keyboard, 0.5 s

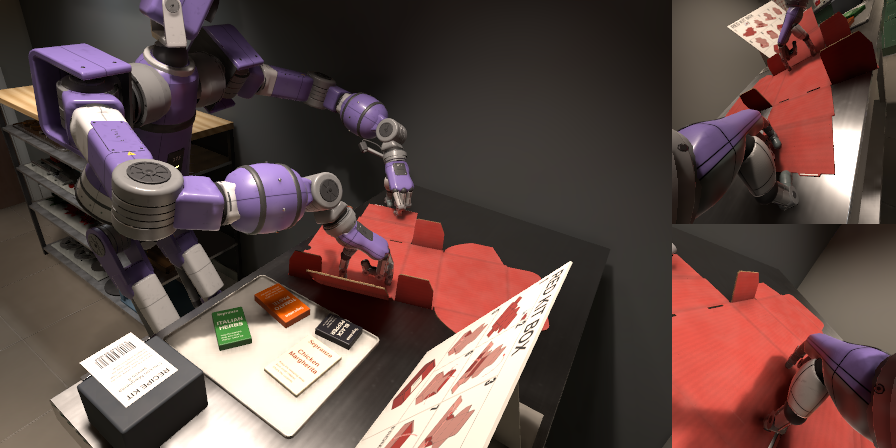R 92 542 716, 0 100 0, 100 0 -7, 52, tips 15 1 124, 15 93 125, 6 44 74, -10 40 66. L 187 561 1040, 2 100 -8, -22 8 97, 22, tips 16 -21 106, 17 -73 107, 6 -43 74, -10 -40 66. Base. Camera 558, 3 50 86, 100 -5 0

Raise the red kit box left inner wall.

R> x15 thumb -1 -1 0 L> r11 k18 j6 thumb 1 -1 -1
